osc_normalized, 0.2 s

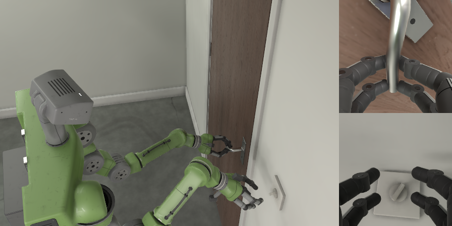R 615 -161 1211, 74 -18 -65, 15 98 -11, 38, tips 18 -26 147, 18 28 147, -18 28 147, -18 -28 147. L 714 264 962, 89 -18 -42, -44 -59 -68, 0, tips 19 4 145, 18 -12 144, -18 -15 146, -18 9 144. Camera 134 -881 2442, 19 69 -70, 95 -30 -4

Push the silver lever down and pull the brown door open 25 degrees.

[0.000, 0.001, 0.000, 0.000, 0.000, 0.000, 0.52, 0.000, 0.027, 0.000, 0.000, -0.024, 0.000, 0.000, -0.024, 0.000, 0.000, 0.024, 0.000, -0.139, 0.035, 0.001, 0.001, -0.002, -0.067, 1.00, 0.000, 0.000, 0.000, 0.000, 0.000, 0.000, 0.000, 0.000, 0.000, 0.000, 0.000, 0.000]
